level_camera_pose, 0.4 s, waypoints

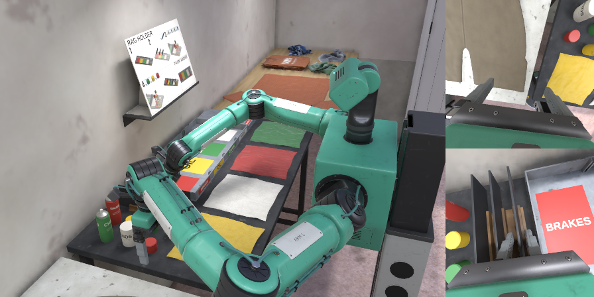R -274 869 1305, -47 86 18, 36 0 93, 28. L -192 694 795, 0 100 0, 36 0 93, 110. Base. Camera 922, -1 47 88, 100 3 0
R431717576453586518536500593028 L452674449500600500536500593110 B500500500

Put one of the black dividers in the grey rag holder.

R432717576453586518536500593010
